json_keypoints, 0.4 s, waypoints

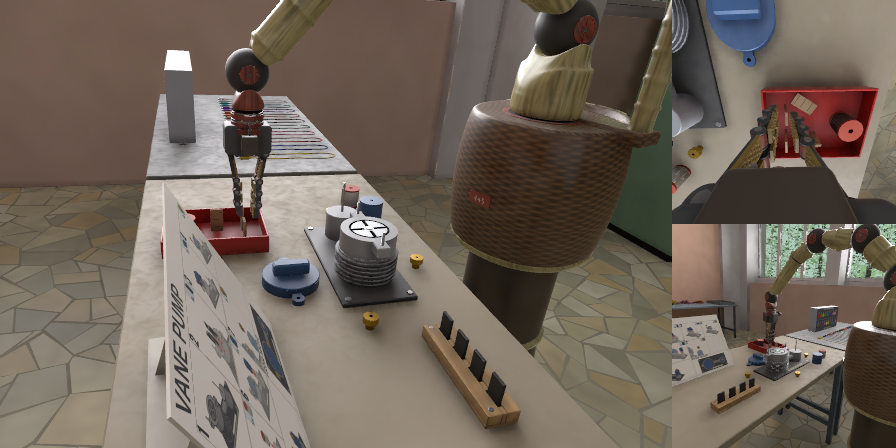R 691 -218 95, 1 0 -100, 96 -29 1, 18. Base. Camera 1084 655 515, -53 -73 -43, -83 56 7
{"arm": {"points": [689.6, -217.9, 214.7, 672.4, -212.2, 94.6, 708.8, -223.3, 94.8]}, "base": [0.0, 0.0, 0.000]}

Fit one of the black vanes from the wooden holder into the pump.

{"arm": {"points": [648.0, -80.1, 269.8, 630.4, -74.5, 149.7, 666.8, -85.5, 149.9]}, "base": [0.0, -0.3, 0.000]}
